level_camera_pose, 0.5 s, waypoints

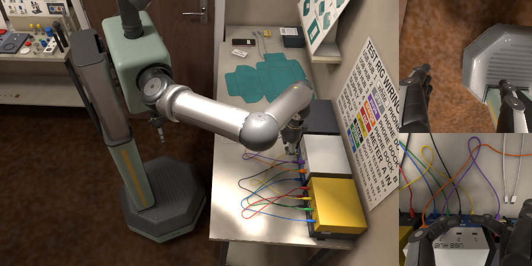R 324 953 672, 3 100 5, -8 -5 100, 13, tips 0 -16 129, 23 103 129, 0 15 131, -23 97 134. L -288 1421 1127, 0 100 0, 36 0 -93, 126, tips 0 76 145, 23 -74 147, 0 -74 147, -23 -74 147. Base. Camera 1891, -2 79 62, 100 2 0
R581738418503600505492495600013t500500500i500500500m500500500r500500500 L428855532500600500536500407126t500500500i500500500m500500500r500500500 B500500500

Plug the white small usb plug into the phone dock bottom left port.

R577741446508599513472489595014m500501500r500506495
